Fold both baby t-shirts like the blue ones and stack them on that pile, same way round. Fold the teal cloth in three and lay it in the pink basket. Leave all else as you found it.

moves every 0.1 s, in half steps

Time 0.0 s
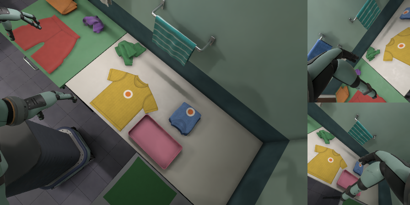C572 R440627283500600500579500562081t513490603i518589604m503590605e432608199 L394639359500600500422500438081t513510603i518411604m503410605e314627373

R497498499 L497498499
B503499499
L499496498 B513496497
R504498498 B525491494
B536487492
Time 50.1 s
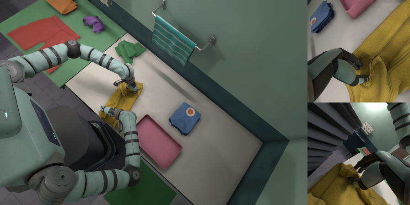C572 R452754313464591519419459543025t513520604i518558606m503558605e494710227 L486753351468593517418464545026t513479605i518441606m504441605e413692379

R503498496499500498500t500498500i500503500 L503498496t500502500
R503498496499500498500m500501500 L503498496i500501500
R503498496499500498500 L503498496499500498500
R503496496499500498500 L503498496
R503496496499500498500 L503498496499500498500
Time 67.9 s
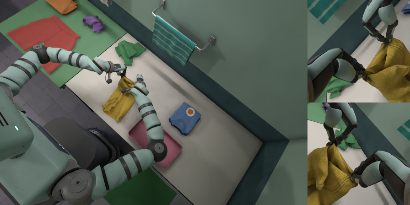C572 R498730352490599513517489598000t513528604i517533602m504537605e521679253 L476730365516599497421511440000t513468604i518462604m504465604e377691368

R479488464506496499500 L478486462504502494500
R478490462506496499500 L476490463504502494500
R479492461509496500500 L478494462504502494500
R478496462509496500500 L478496462505502496500
R478502462506496499500 L478500462505502496500e488510497
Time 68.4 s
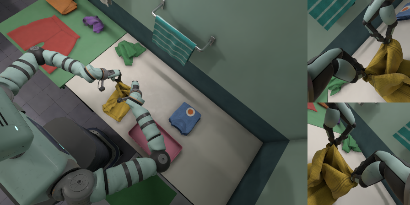C572 R493728343491598520514482597000t513528604i517533602m504537605e524682243 L471728356521598500421518442000t513468604i518462604m504465603e372695367

R479506461506496499500 L478506462504502494500e487514495
R479508464506496499500 L479508464504502494500
R479510464506496499500 L479510464504504494500
R479512466506496499500 L479512464504504494500
R481516465506496499500 L479516464504502494500
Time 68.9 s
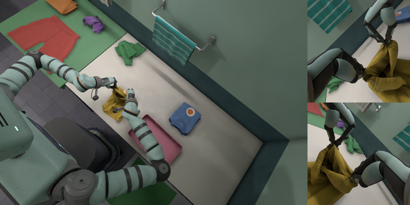C572 R486731332491596526510475596000t513528604i517533602m504537605e524687233 L465731345528596504420525445000t513468604i518462604m504465603e368700365

R481518465506496499500 L479518466504502494500
R480520467507496501500 L480520467505502496500
R482522471506496499500 L482522471505502496500
R485526472506496499500 L485526472504502494500e487522486
R485530474506498499500 L485530474502502495500e487520486
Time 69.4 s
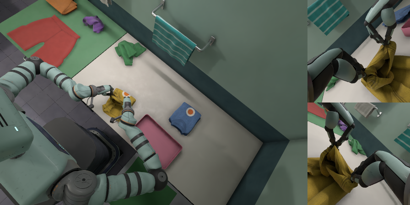C572 R482738324490594532506468595000t513528604i517533602m504537605e522695224 L460738337533594507421531447000t513468604i518462604m504465603e364708361

R486530476504498500500 L484530476503502496500e486522484
R490522483 L487522482503500496500e490516487
R492516488503498501500 L492514488e494510492
L497508495i496522486
hold
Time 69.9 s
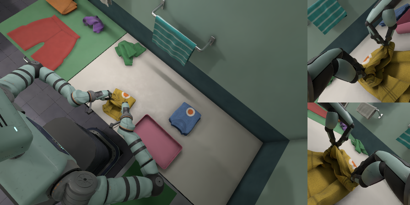C572 R480744320489593535505466594000t513528604i517533602m504537605e520700219 L458744333535593508422534448000t513468604i518462604m504465603e361712357

R499498498
hold
L497496499
hold
R498496501
R499496503
hold
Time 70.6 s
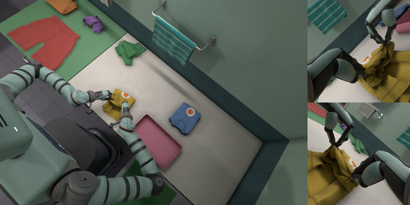C572 R480744320489593535505466594000t513528604i517533602m504537605e520700219 L458744333535593508421534448000t513468604i518463604m504465603e361712358

hold
hold
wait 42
R495500494 L495500494502502499500
R491502486502498499500 L490504489501504497500
R487506482502496499500 L489506485501504497500
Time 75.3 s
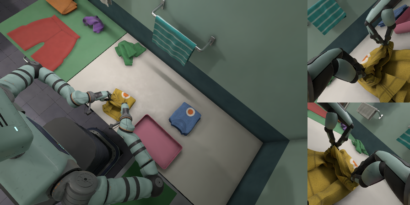C572 R479744319489593535504465594000t513528604i517533602m504537605e520701218 L457745332536593508421535450000t513468604i518463604m504465603e360712357

R486510480502496499500 L487508482501504497500
R486512480504496498500 L486512480501504497500
R486514480504494500500e497506484 L487514482501504497500
R486516480 L488516484501504497500
R489516481503496501500 L486518484503504496500
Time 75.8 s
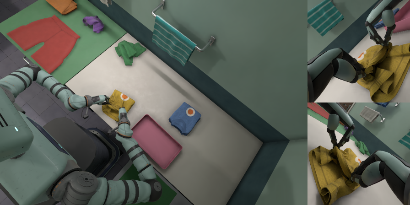C572 R475749314488592537500463593000t513528604i517533602m504537605e518704213 L454749327538592508420537453000t513468604i518463604m504465603e357715355

R490518483504496500500 L487516486503502496500
R491520485506498499500 L490516487503502496500
R492516488 L493514490503502496500
R497510493 L494508492501502497500
R498504496 L496504495e499496503
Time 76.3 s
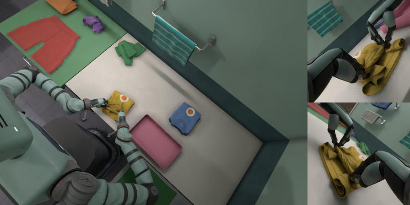C572 R474754310487591540498460591000t513528604i517533602m504537605e515708208 L452753324541591509420541455000t513468604i518463604m504465603e354717352

hold
L498498501
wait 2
R499498498t504533483i497484489 Lt505467482
Rt503524490i499494496m500498497 Lt503477489i498510494m500499498
Rt501503499i502514503m499515501 L497496499t501499499i500490501m500485502
R498498496t500486501i501526504m500523501 L496496497498500501500t500517501i501473503m499469504
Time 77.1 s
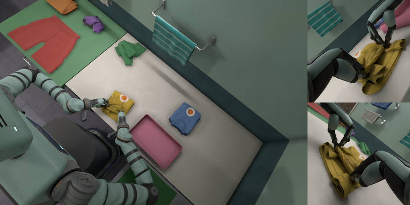C572 R474754310487591540498460592000t513530603i517535603m503539605e514708208 L452753324541591509420540455000t513468604i518462604m503463603e354717353

Rt500480501i502527502m501525500 Lt500521501i500475501m500474502
R497496499497500499500i499521501m501517500 Lt500520501i499478500m501484500
R497496499t500492501 L497496499501500502500t500509500i499491499m501493499
R498496496t500498500 L496496497i500497500
L498496496498500501500m500499500
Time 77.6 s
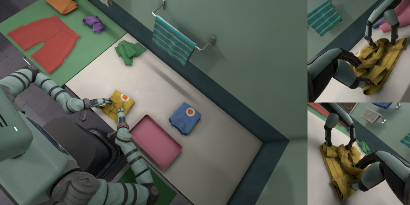C572 R473754310487591539498461592040t513513605i518564605m504565605e515707208 L451753324540591509420539455041t513487604i518433605m504435606e354717353

R498496496498500501500i500501500 L498496496i500501500
hold
hold
R496496497 L497496499499500503500
R498494496497498499500 L496494497
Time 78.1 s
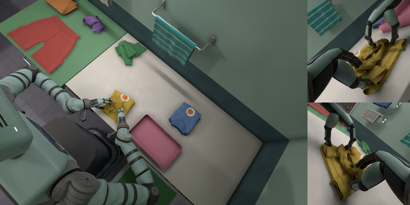C572 R473753309487592538498462592040t513513604i517566605m504566605e515707208 L451753324539592507419538455041t513488604i518434606m504435606e354717353

R499486498493498499500 L497488499498502505500
R500476500489496496500 L498478501498504510500
R502466499484492494500 L497468504499508516500
R503460496481488493500 L496462506496510520500
R507458497481488493500 L495460509496514520500e525450539
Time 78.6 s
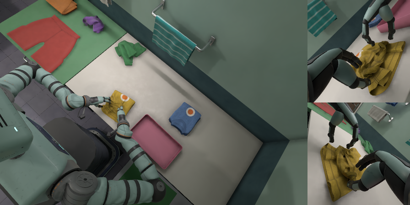C572 R474747308489596526491473596040t513513604i517566605m504566605e522695215 L450747324528596503413527458041t513488604i518434605m504435606e357711358

R510458498483486492500 L495460509500516518500e523442540
R513462500485484492500 L495464513501518517500
R517466503487482491500 L495466518501518517500
R520470504489482492500 L495470518502520514500
R520472504491484491500 L496472520503520512500
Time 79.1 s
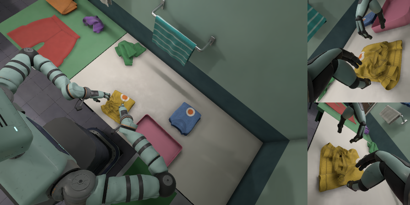C572 R479738308494599512475487596040t513513604i517566605m504566605e528676223 L449738328513599501404512475041t513488604i518434606m504435606e361695367

R517478503494486492500 L497478517503516507500
R512486503496490497500 L497484512502512504500
R505492502499496498500
L498496501
hold
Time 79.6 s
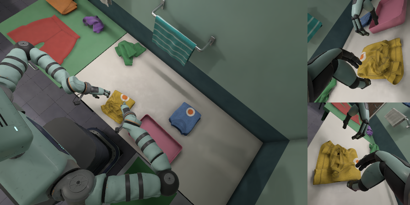C572 R482735309498600509468491594040t513513604i517566605m504566605e529669225 L448735331509600501402509484041t513488604i518434605m504435606e360689370

hold
R496502502500496500500 L504502498500506500500
R496510506500490500500 L510510498500510500500
R495516513501486502500 L514516498502514499500
R494520516503486501500e498500528 L514520498501518497500
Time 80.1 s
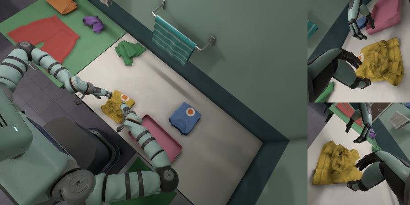C572 R481738311496600508462491592040t513513604i517566605m504566605e529670228 L451737331509600501401509491041t513488604i518434605m504435606e362689370

R495522513502486499500 L514522496499518498500
R494524511502488499500 L514524496499516498500
R494526510501490502500 L512526497499512498500
R496526506500492500500 L507528497500508500500
R497526504 L504526498502504499500
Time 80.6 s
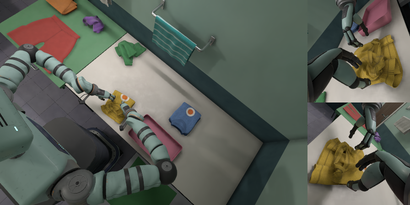C572 R480746315495599509451490587040t513513604i517566605m504566605e528671234 L454746331510599499401510504041t513488604i518434605m504435606e363692369

R497528499 L499526498
R499528498 L496528497
R499528498 L497528499
R499528498 L498530501500500500500
R497528499 L499528498
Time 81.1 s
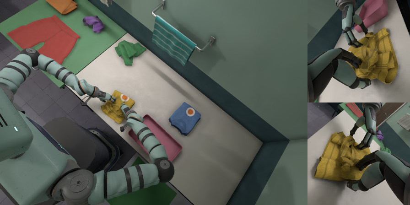C572 R480755315495599509451490587040t513513604i517566605m504566605e526678235 L454755331510599500401510505041t513488604i518434605m504435606e363697367

R497520499 L499522498
R499512498 L499514498
R498508496
Lm500499500
Rm500500501 L498508501
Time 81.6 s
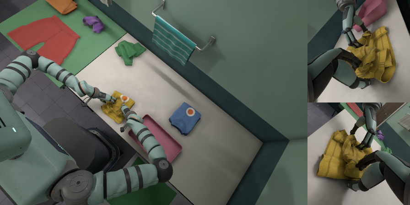C572 R480757314495599510452489587040t512513604i517566605m504566605e526680235 L455757330512599500401512505041t513488604i518434605m503435604e362699365

Ri501500500 Lm500499501
hold
R499506498500500500500t500502501i501497500m500498501 Lt500497500i500503500m500501501
R499506498501500502500t500505500i500495500m500495500 L497506499500500500500t500495500i500505500m500504501
R499504498504500505500i500495500 L498506501498500496500
R499506498507500506500i500495500m500495500 L498506501499500494500t500495500i500505500m500504501
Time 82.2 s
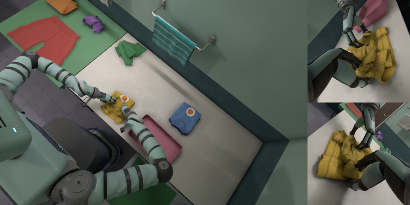C572 R480757315493599512452486587035t512515604i518563605m504563605e526681234 L455757331514599499401514505036t513484604i518436605m503436605e361700365

R499506498508500503500t500505500i500495500m500495500 L497504499499500494500t500496500i500505500m500504501
R498506501i500495500m500495500 Lt500496500i500505500m500504500
Ri500494500m500495500 L500504500t500496500i500506500m500505500
R499506503t500504500i500494500m500495500 Lt500496500i500506500m500505500
Rt500504500i500494500m500494500 L500504500t500496500i500507499
